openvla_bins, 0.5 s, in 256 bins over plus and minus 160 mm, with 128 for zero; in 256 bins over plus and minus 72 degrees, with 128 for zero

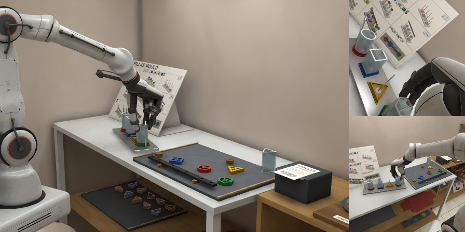R -119 35 1789, 2 98 21, 57 -19 80, 37, tips 22 35 177, 34 95 178, 9 91 178, -14 61 79, -31 60 72. Base. Camera 1350, 0 -97 -24

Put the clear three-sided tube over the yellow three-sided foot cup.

136 96 114 128 131 130 107 127 122 128 128 136 128 128 138 128 128 126 137 128 125 135 128 128 128
